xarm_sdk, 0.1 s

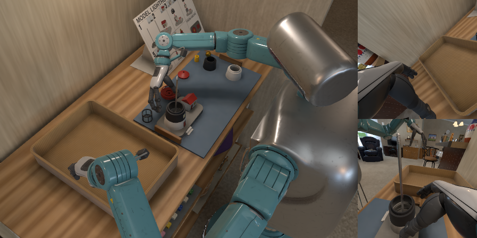R 519 -31 115, -56 10 -82, 18 98 -1, 95, tips 15 -8 124, 22 102 125, 4 102 125. L 443 422 247, 0 0 -100, -100 0 0, 96, tips 15 12 123, 21 -106 124, 4 -106 125. Base. Camera 85 647 975, 32 -56 -77, -84 -53 4
right.set_servo_cartesian([519.4, -31.4, 114.8, -179.5, -34.9, 169.4])
right.set_gripper_position(841)
right.move_thumb(14.8, -8.3, 124.2)
right.move_index(21.6, 101.8, 125.4)
right.move_middle(3.9, 101.5, 125.4)
left.set_servo_cartesian([442.8, 422.2, 247.2, -180.0, 0.1, -90.0])
left.set_gripper_position(850)
left.move_thumb(15.1, 12.0, 123.1)
left.move_index(21.2, -105.6, 124.2)
left.move_middle(4.1, -106.2, 125.3)
base.move(0.0, 0.0, 0.0)

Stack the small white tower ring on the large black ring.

right.set_servo_cartesian([542.5, -46.7, 130.0, -179.5, -34.9, 171.1])
right.set_gripper_position(839)
right.move_thumb(14.9, -7.7, 124.2)
right.move_index(21.6, 101.2, 125.4)
right.move_middle(3.9, 101.3, 125.3)
left.set_servo_cartesian([442.9, 422.2, 246.8, -180.0, 0.0, -90.0])
base.move(-0.1, -0.1, 0.0)
